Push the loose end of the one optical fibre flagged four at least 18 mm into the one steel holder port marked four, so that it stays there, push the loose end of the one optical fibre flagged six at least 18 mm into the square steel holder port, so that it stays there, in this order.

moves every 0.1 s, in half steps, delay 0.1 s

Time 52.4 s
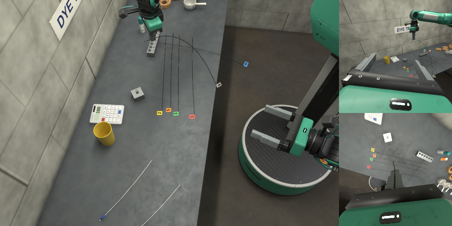C560 R474705445496600509459490591002e527667516 L555681340414507550549529582110e669742324

R497626495494500499500
R497626495494500499500
R497628495494500499500
R497624495492500499500e504540488
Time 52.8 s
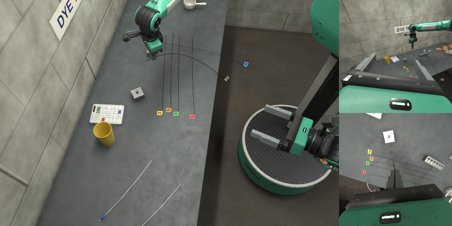C560 R472735444498600505457494590002e529679515 L555681340414507550549529582110e669742324

R497624495492500497500
R497626495494500497500
R493624493496502499500
R489618490496502501500
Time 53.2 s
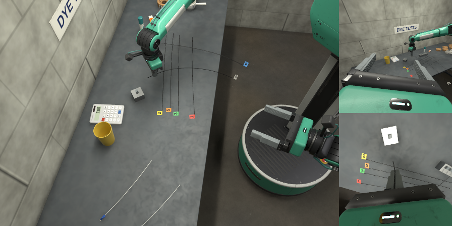C560 R471758443500600502457498590002e530686513 L555681340414507550549529582110e669743324

R489592492
R493558495
R495528495
R498514498
